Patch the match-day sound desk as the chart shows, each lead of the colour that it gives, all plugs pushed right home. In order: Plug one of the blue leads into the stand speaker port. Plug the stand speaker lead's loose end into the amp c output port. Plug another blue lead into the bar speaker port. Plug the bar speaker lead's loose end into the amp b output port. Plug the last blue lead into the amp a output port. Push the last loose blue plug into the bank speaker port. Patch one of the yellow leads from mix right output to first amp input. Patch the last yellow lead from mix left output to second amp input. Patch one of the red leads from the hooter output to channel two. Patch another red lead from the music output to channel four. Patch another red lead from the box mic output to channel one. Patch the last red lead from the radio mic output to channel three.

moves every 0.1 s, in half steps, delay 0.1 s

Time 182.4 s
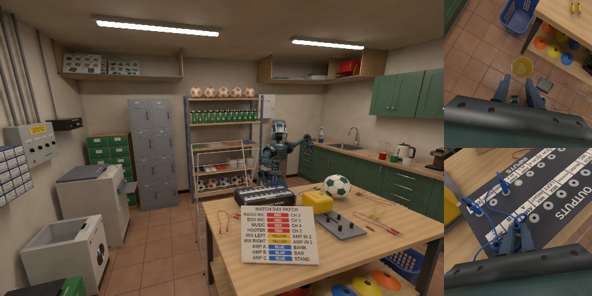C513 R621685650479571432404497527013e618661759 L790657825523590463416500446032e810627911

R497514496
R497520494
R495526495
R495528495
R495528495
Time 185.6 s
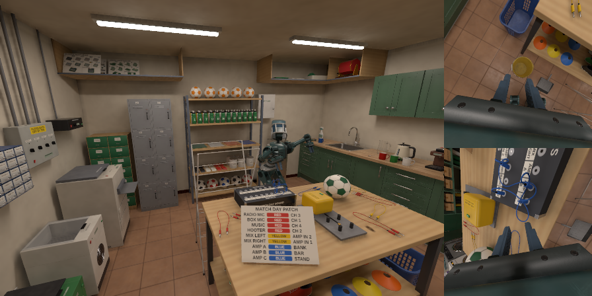C513 R641660672517583447443552563030e613656761 L790657825523590463416500446032e810627911

R542510531526528451500
R542508531529530450500
R545508533536532451500
R547508536540532450500
R547508536542530452500
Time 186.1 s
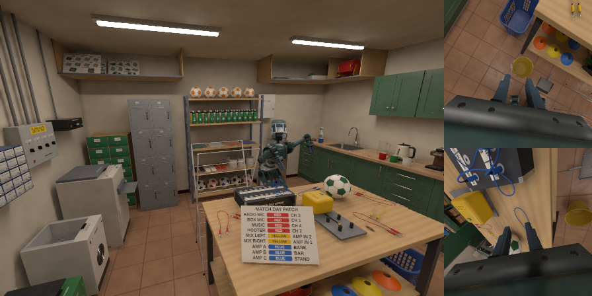C513 R654663681543582463491545589030e612659762 L790657825523590463416500446032e810627911

R543506533543528458500
R543506533545528459500
R543506533544526463500
R529504525534518473500
R519502513521510484500
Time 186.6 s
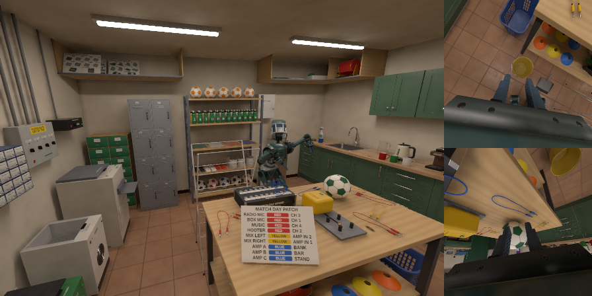C513 R665665690564575480524505597030e611663763 L790657825523590463416500446032e810627911

R509500504511504492500
hold
hold
B500500501
B504503510
B512508526
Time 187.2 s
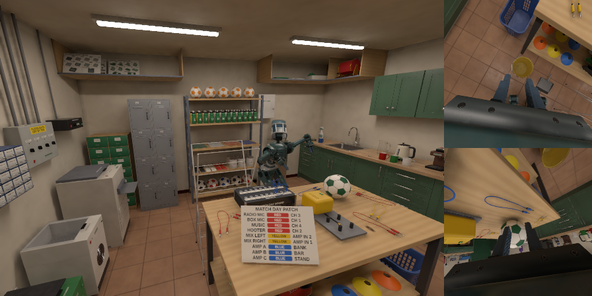C513 R667665690566573483526500597030e614663761 L791657826524590463416500446032e810627912

B520514543
R506502501 B526518555
B528521561
B526520559
B523517551
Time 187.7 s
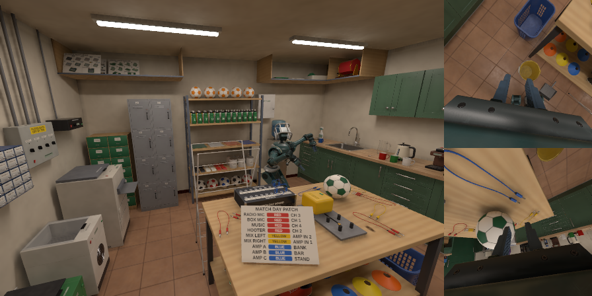C513 R716665687568573495507500600030e654663745 L813658842530590469428500431032e816627933

B517512537
B508506519
hold
hold
hold
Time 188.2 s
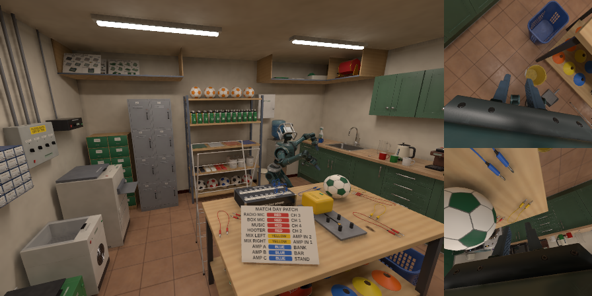C513 R741665688568573501498500600030e669663742 L823657853533590471435500424032e817627940

hold
hold
hold
R498502500
R492510497500496500500
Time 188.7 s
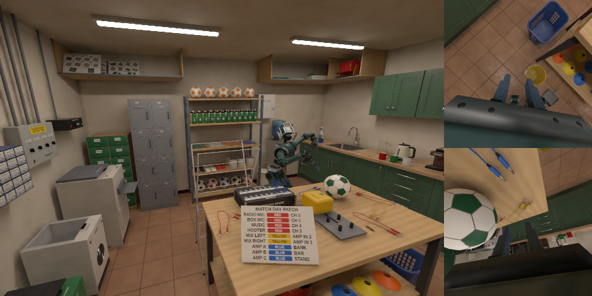C513 R740665688568573502498500600030e668663742 L822657852533590471435500424032e817627940

R484520494500490500500
R471536489500484500500
R459550486500478500500
R453556483500476500500
R455558483500474500500
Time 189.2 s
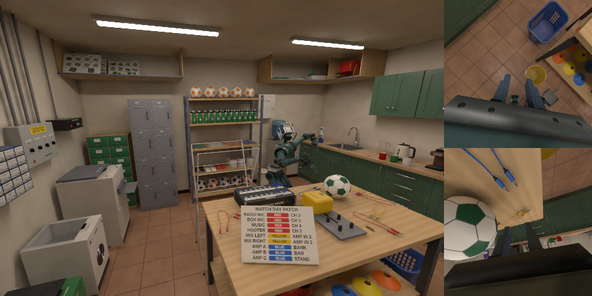C513 R732675685567573513482500598030e668664742 L822657852533590471434500424032e817627940

R459560484498474498500
R465564484498476498500
R481564488500482500500
R495564489500488500500
R503550492
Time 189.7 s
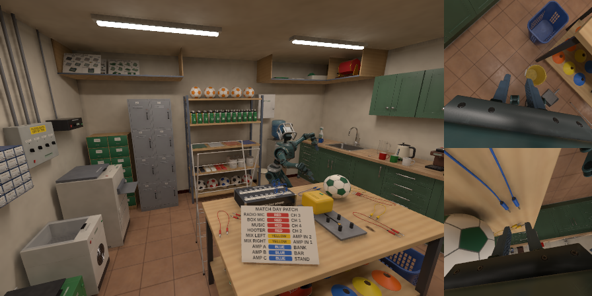C513 R725693682565572526463500593030e676665741 L822657852533590471435500424032e817627940

R505532494
R502514498
R500504500
hold
hold
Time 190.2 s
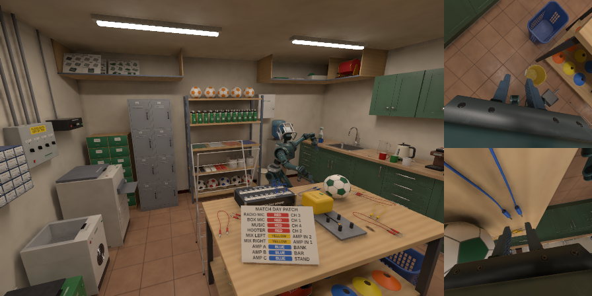C513 R725697681564572526462500593030e678666741 L822657852533590471435500424032e817627940

hold
R512512505500496500500
R525526511500492500500
R539540516500490500500
R542550520500490500500
R538548520500490500500
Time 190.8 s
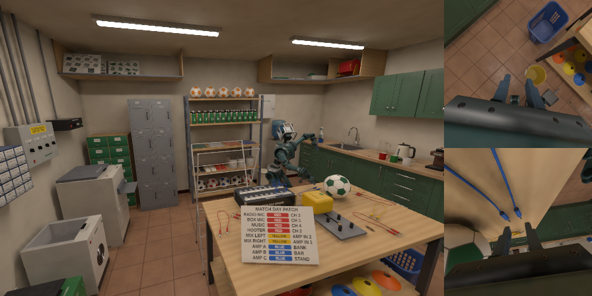C513 R731704684563572530457500590030e681670741 L822657852533590471435500424032e817627940

R529542513500492500500
R517534508
R506526503
R502520500
R502516500
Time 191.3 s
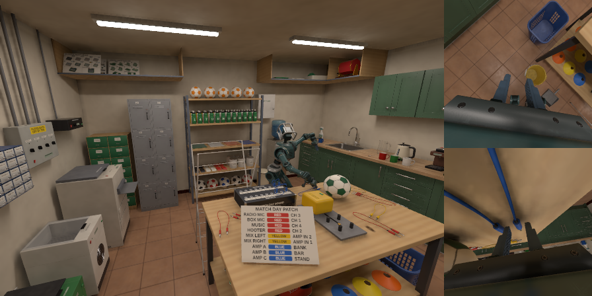C513 R736714687561572533453500588030e683674741 L822657852533590471434500424032e817627940

hold
hold
hold
R500506500500498502470
hold
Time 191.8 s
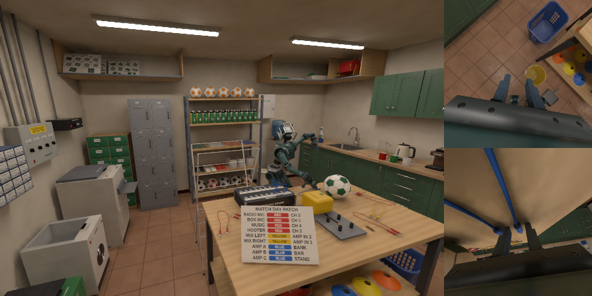C513 R737714687561572534452500588028e684673741 L822657853533590471434500424032e817627940

hold
hold
hold
hold
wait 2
R500498498
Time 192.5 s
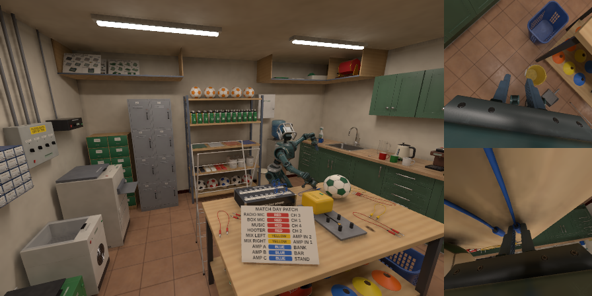C513 R736714687561572534452499588013e685673741 L822657853533590471435500424032e817627940

R498488500
R494470503
R491454507
R487442507496500500500
R485434507492498501500
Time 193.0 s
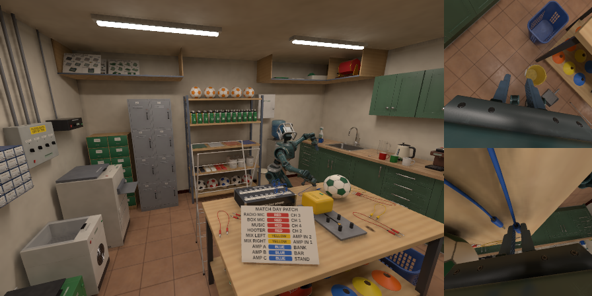C513 R735705688561573532452501588013e678672741 L823657852533590471435500424032e817627940

R478428502479494504500
R472426497465490506500
R469428493455488511500
R467430489446484515500
R463428484442480520500
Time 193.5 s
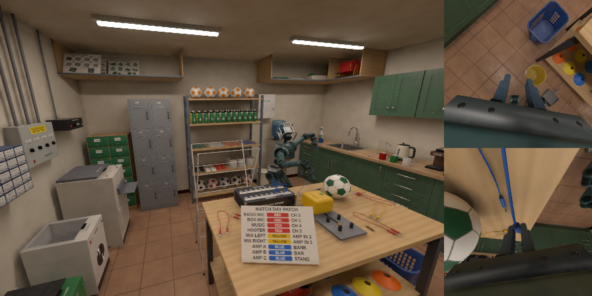C513 R727685686552585509442526577013e665665743 L822657852533590471435500424032e817627940

R459426484441478524500
R456426479441478528500
R452430475445478530500
R449436473448478535500
R443442468450478537500
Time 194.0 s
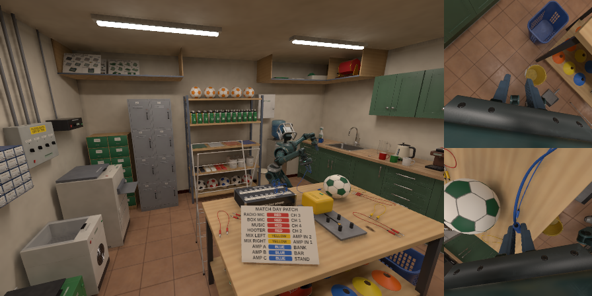C513 R715665680529591470419540542013e660659744 L822657852533590471435500424032e817627940

R435442463451478543500
R430442459453480547500
R430440459457482548500
R430440459463484546500
R441448466472488537500
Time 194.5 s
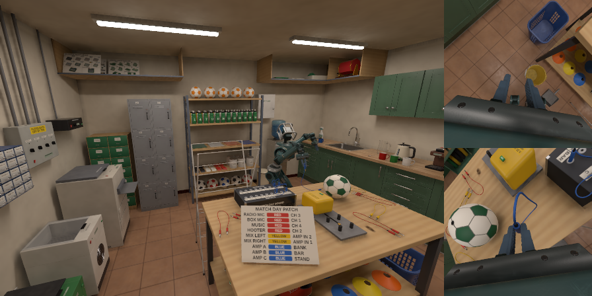C513 R696648669501577437401512512013e657656745 L822657852533590471435500424032e817627940

R451456473481492526500
R464468480491496513500
R479480488495500506500
R490492495
hold
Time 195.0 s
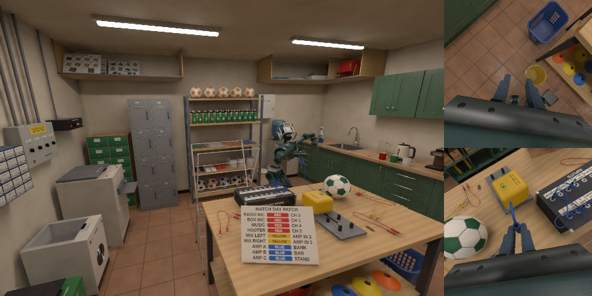C513 R687641664494571430400499508013e657654745 L822657852533590471435500424032e817627940

R500500500
hold
hold
hold
hold
